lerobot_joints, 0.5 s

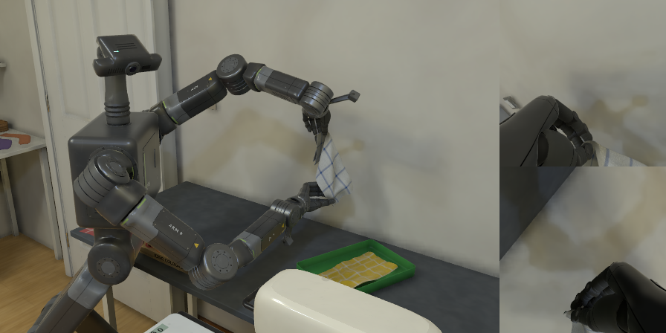R joints 48 3 -59 75 43 -12 -89, 596 177 189, 94 32 -8, -32 95 0, 0, tips 16 42 126, 23 53 126, 4 51 127, -13 48 122, -28 49 109. L joints 124 6 -123 63 83 -116 131, 570 205 407, 19 35 -92, 5 -94 -35, 0, tips 16 -42 122, 21 -56 125, 4 -55 125, -12 -51 122, -27 -53 109. Torso joints 326. Base. Camera 385 -1253 831, -3 94 -35, 100 3 0
{"right_j1.pos": 48.3, "right_j2.pos": 3.3, "right_j3.pos": -59.4, "right_j4.pos": 74.8, "right_j5.pos": 42.9, "right_j6.pos": -12.3, "right_j7.pos": -88.9, "right_grip.pos": 0, "right_thumb_x.pos": 16.4, "right_thumb_y.pos": 41.7, "right_thumb_z.pos": 125.8, "right_index_x.pos": 22.9, "right_index_y.pos": 52.6, "right_index_z.pos": 126.3, "right_middle_x.pos": 3.8, "right_middle_y.pos": 50.6, "right_middle_z.pos": 127.3, "right_ring_x.pos": -12.8, "right_ring_y.pos": 47.5, "right_ring_z.pos": 121.9, "right_little_x.pos": -28.0, "right_little_y.pos": 48.7, "right_little_z.pos": 108.8, "left_j1.pos": 123.8, "left_j2.pos": 5.9, "left_j3.pos": -123.1, "left_j4.pos": 63.4, "left_j5.pos": 82.5, "left_j6.pos": -116.0, "left_j7.pos": 130.9, "left_grip.pos": 0, "left_thumb_x.pos": 15.8, "left_thumb_y.pos": -42.1, "left_thumb_z.pos": 122.4, "left_index_x.pos": 20.8, "left_index_y.pos": -56.0, "left_index_z.pos": 125.1, "left_middle_x.pos": 3.9, "left_middle_y.pos": -54.7, "left_middle_z.pos": 124.6, "left_ring_x.pos": -12.4, "left_ring_y.pos": -50.9, "left_ring_z.pos": 121.7, "left_little_x.pos": -27.3, "left_little_y.pos": -52.5, "left_little_z.pos": 109.2, "t1.pos": 325.5, "forward.pos": 0.0, "left.pos": 0.0, "turn_left.pos": 0.0}

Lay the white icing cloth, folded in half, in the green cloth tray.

{"right_j1.pos": 49.5, "right_j2.pos": 4.9, "right_j3.pos": -60.7, "right_j4.pos": 76.3, "right_j5.pos": 45.1, "right_j6.pos": -13.6, "right_j7.pos": -88.1, "right_grip.pos": 1, "right_thumb_x.pos": 16.3, "right_thumb_y.pos": 57.6, "right_thumb_z.pos": 119.9, "right_index_x.pos": 19.9, "right_index_y.pos": 41.6, "right_index_z.pos": 122.2, "right_middle_x.pos": 4.4, "right_middle_y.pos": 42.9, "right_middle_z.pos": 123.7, "right_ring_x.pos": -12.8, "right_ring_y.pos": 47.4, "right_ring_z.pos": 121.9, "right_little_x.pos": -27.9, "right_little_y.pos": 48.5, "right_little_z.pos": 108.7, "left_j1.pos": 125.4, "left_j2.pos": 7.3, "left_j3.pos": -124.5, "left_j4.pos": 67.2, "left_j5.pos": 82.9, "left_j6.pos": -112.9, "left_j7.pos": 129.8, "left_grip.pos": 0, "left_thumb_x.pos": 15.8, "left_thumb_y.pos": -47.1, "left_thumb_z.pos": 120.5, "left_index_x.pos": 20.7, "left_index_y.pos": -50.9, "left_index_z.pos": 123.1, "left_middle_x.pos": 4.3, "left_middle_y.pos": -52.7, "left_middle_z.pos": 123.8, "left_ring_x.pos": -12.5, "left_ring_y.pos": -50.9, "left_ring_z.pos": 121.7, "left_little_x.pos": -27.2, "left_little_y.pos": -52.5, "left_little_z.pos": 109.2, "t1.pos": 325.9, "forward.pos": 0.0, "left.pos": 0.1, "turn_left.pos": 0.0}
